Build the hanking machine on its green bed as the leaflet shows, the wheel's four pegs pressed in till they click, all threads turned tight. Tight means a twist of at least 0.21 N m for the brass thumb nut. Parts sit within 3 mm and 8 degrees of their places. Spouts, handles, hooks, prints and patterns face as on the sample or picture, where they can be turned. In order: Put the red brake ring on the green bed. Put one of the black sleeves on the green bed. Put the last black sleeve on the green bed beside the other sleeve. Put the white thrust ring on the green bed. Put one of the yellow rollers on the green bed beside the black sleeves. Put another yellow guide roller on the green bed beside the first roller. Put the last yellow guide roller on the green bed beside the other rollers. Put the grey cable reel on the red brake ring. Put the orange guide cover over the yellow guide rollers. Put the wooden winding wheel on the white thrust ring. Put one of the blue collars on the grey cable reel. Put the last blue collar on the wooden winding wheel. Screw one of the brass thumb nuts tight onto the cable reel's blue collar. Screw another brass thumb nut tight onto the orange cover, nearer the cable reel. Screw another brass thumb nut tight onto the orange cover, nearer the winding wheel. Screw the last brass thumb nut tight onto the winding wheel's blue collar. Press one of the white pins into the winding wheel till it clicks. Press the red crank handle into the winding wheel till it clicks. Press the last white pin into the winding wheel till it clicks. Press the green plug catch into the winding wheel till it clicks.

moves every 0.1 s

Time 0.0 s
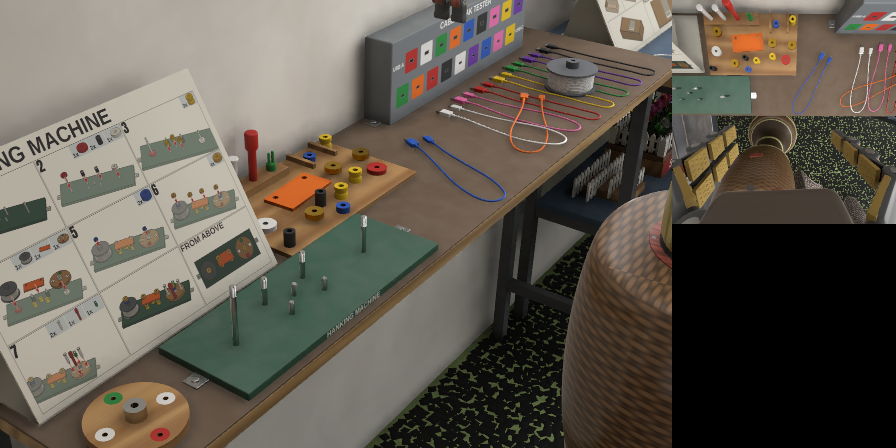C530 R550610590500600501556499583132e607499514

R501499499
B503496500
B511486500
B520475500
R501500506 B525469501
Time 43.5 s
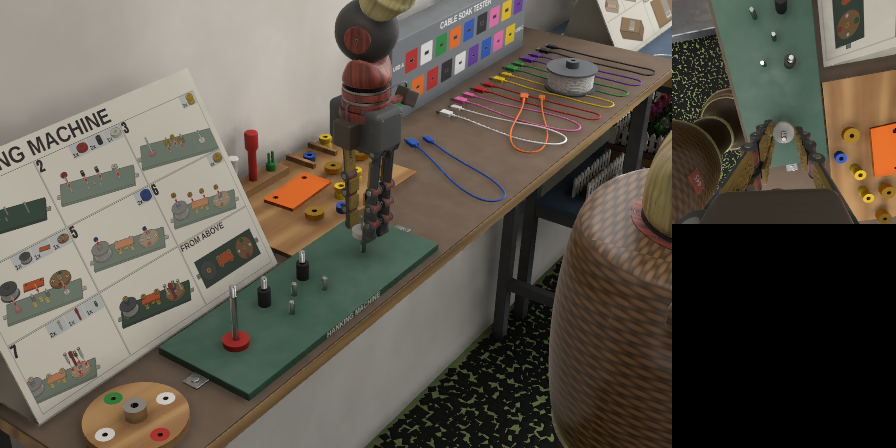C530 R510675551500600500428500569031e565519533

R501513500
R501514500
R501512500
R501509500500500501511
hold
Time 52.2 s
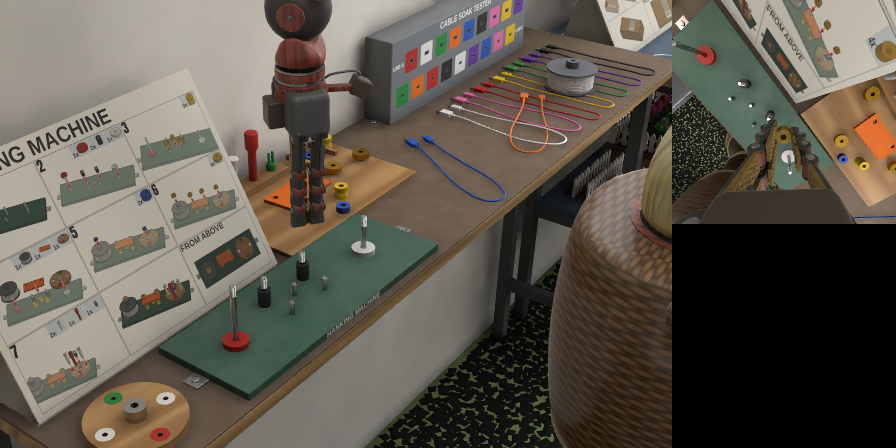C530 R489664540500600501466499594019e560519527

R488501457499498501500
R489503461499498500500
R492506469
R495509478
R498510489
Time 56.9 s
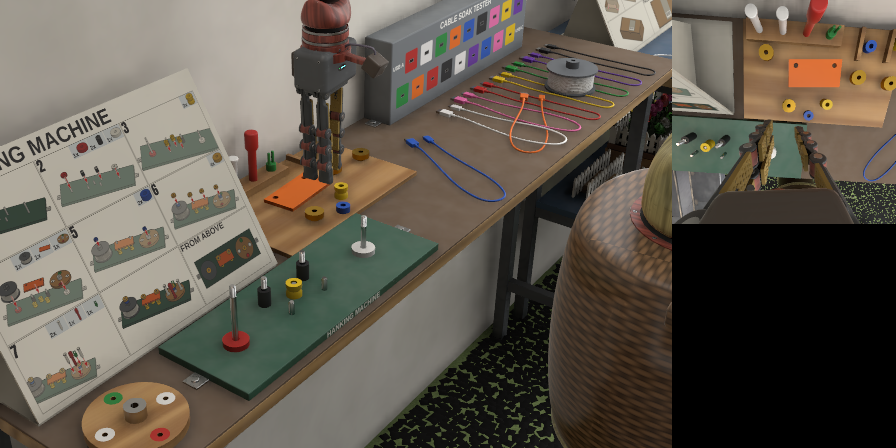C530 R497662573499600500555500584033e564518540

R513505549501529500500
R512507546501526500500
R510512539501520500500
R508517530501512500500
R506518518501506500500
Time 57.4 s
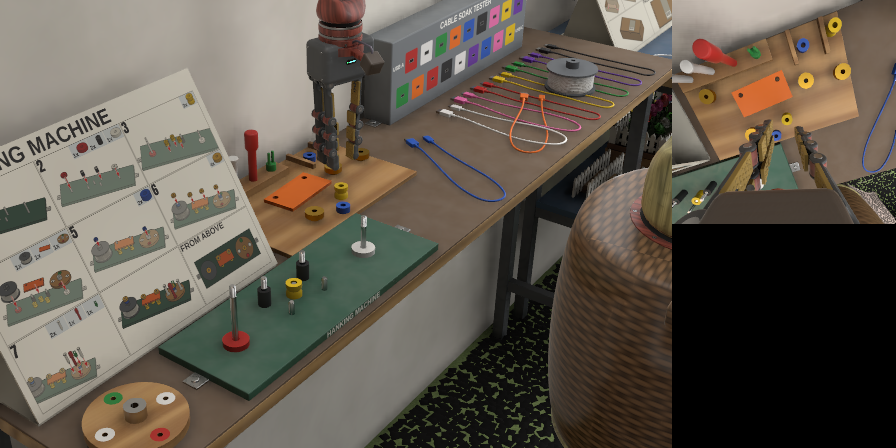C530 R502668593499600500581500559033e563523551

R503515508
R502509501
R501504499
hold
hold
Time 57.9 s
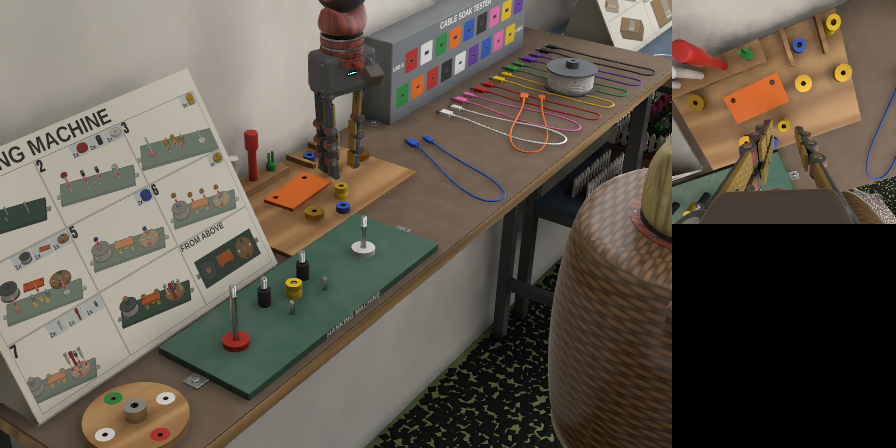C530 R502672594499600501581500558033e561526554

hold
R501504500
R501510500
R501515500
R501516500
R501514500
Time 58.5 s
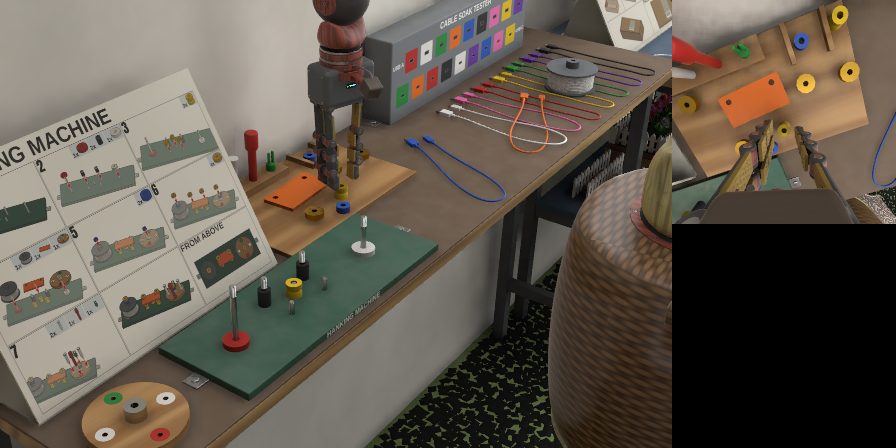C530 R502678594500600501581500559033e559529555

R502509500
Re491503507
R502500500
hold
R501499500499500500467
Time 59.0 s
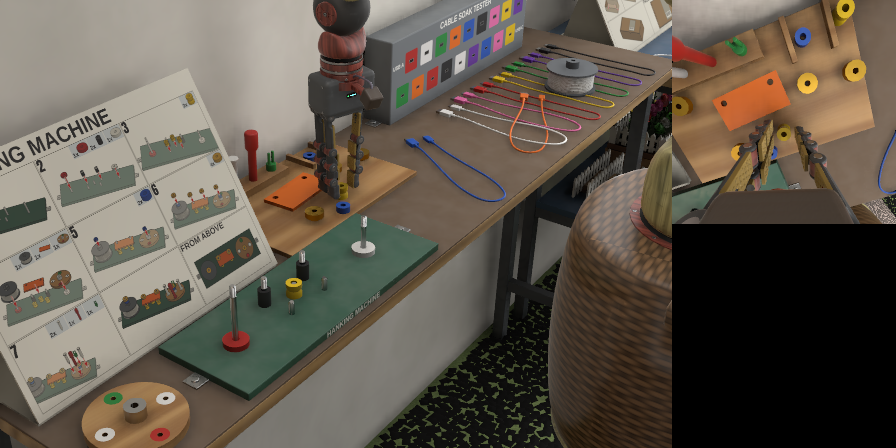C530 R502681594499600501581500559033e557530557

hold
R501498500500500500500
hold
hold
hold
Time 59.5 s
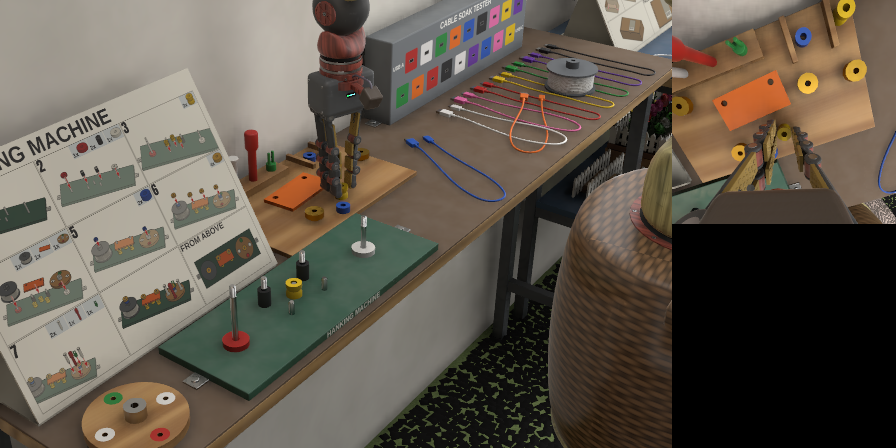C530 R502681594499600501581500559020e557530557

hold
hold
hold
hold
R502498500
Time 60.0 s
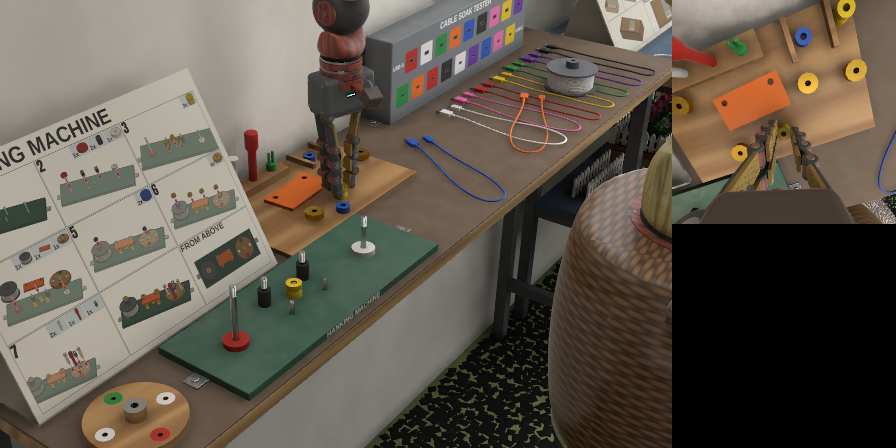C530 R502681594499600501581500559019e557530557

R502492500
R501485500
R501477500
R501475500
R501478500
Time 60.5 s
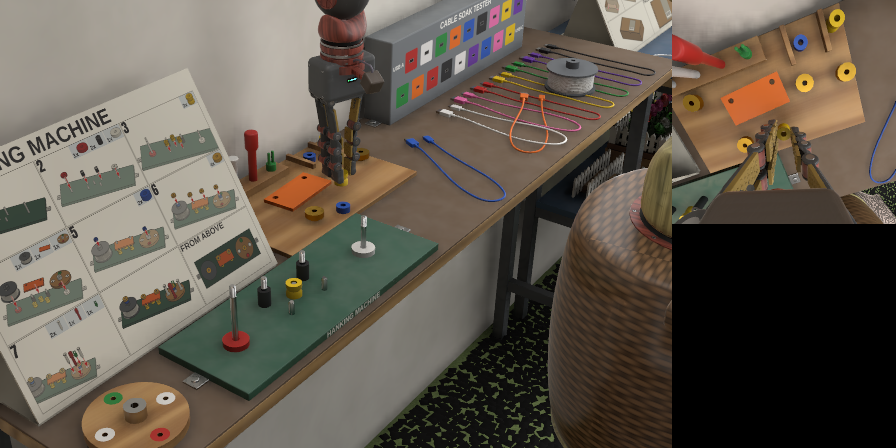C530 R502673594499600501581500559019e560526554

R500484501
R501492500
hold
hold
hold
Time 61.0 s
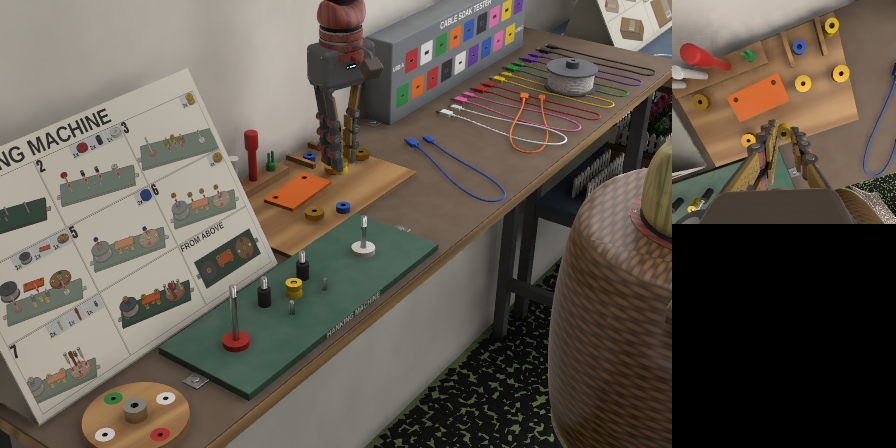C530 R502669594500600501581500559019e562524553

R501492497
R499485492
R496480479
R494481466
R491484455
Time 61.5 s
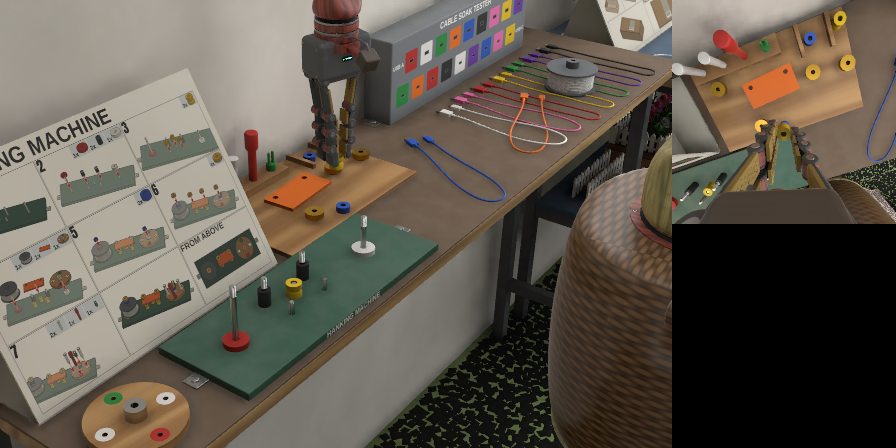C530 R500662584499600501581500559019e564520547

R489487449
R489490446
R489492446
R489494446
R489496447
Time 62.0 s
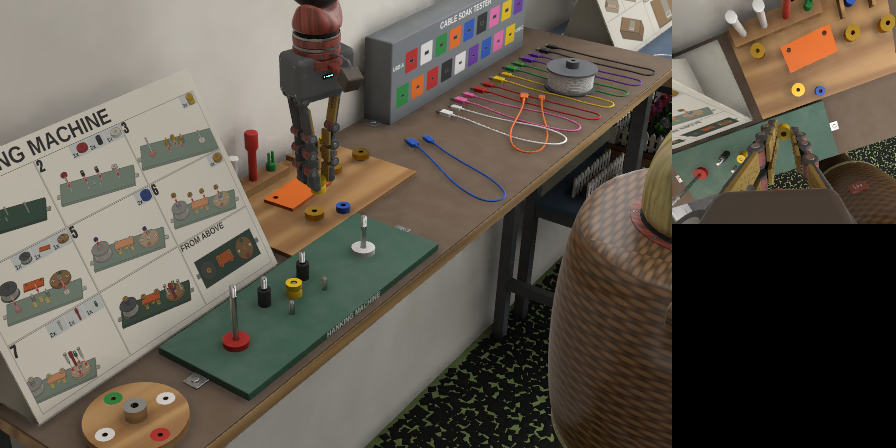C530 R494659556499600501581500559019e565516533

R489497447
R489498448
R490499449
R490501450
R491504453
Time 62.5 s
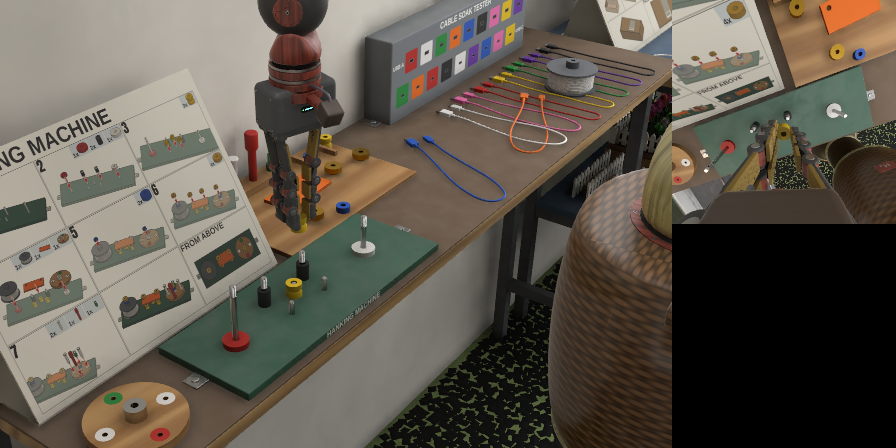C530 R487659529499600501581500559019e562516522

R491507456
R493512465
R495516474
R499516487499500501500
R500512496
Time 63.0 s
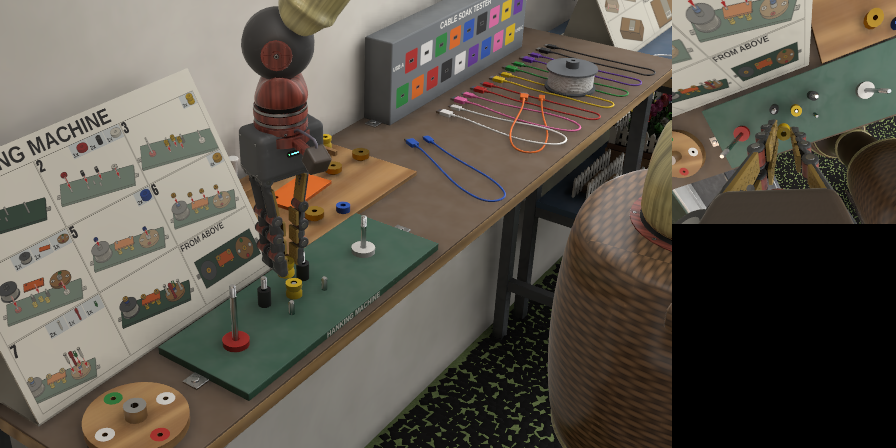C530 R484666515499600501581500559019e556520515

R502506500
hold
hold
R501498500
R501499500
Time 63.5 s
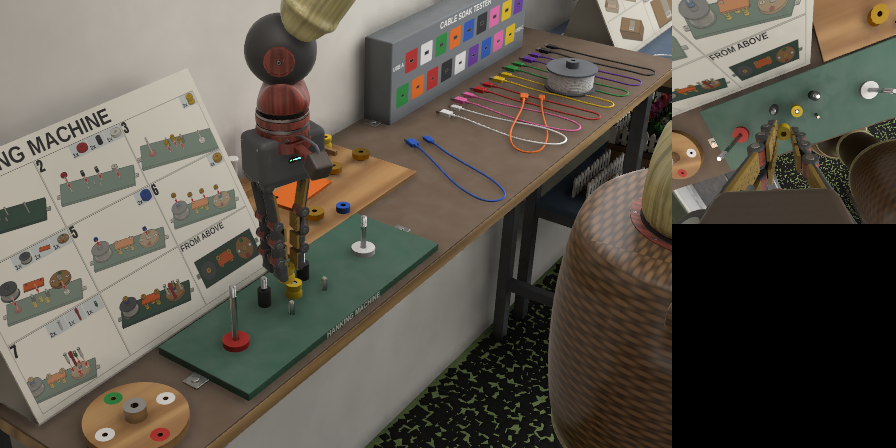C530 R484668515499600500581501559019e556521515

R503503497
R506508494
R506512494
R504513497
R502511500
